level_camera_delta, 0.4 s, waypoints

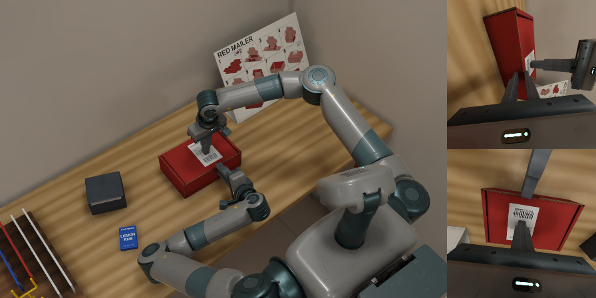R -62 1318 1080, -7 99 9, -80 0 -60, 0. L -10 1334 1009, -44 35 83, -21 -94 28, 18. Base. Camera 1413, 0 77 64, 100 0 0

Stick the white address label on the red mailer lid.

R521502472499500499501 L499505500498500499498
